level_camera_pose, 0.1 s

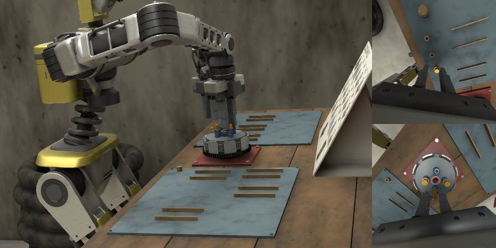R 77 371 1618, 3 100 2, 71 -3 71, 21. L 41 409 1907, 0 100 0, 69 0 -73, 28. Base. Camera 471, -2 22 98, 99 10 0
R519593654503600502571497571021 L510602727500600500569500427028 B500500500

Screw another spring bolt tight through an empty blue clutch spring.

R519593654503600501528498596021
